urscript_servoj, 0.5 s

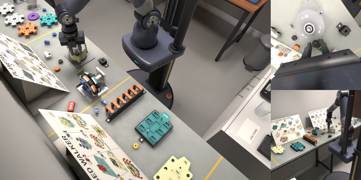R joints 11 29 99 0 52 105, 449 -74 960, 0 0 -100, -90 43 0, 32. Torso joints 528. Base. Camera 627 627 1669, -35 -41 -84, -81 58 6
servoj([0.1867, 0.5094, 1.7311, -0.0026, 0.9026, 1.8322])
rq_move(182)
set_torso([0.528])
set_base([0.000, 0.000, 0.0000])

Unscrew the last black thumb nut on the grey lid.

servoj([0.1869, 0.5090, 1.7308, -0.0033, 0.9041, 1.8145])
rq_move(255)
set_base([0.000, 0.000, -0.0001])
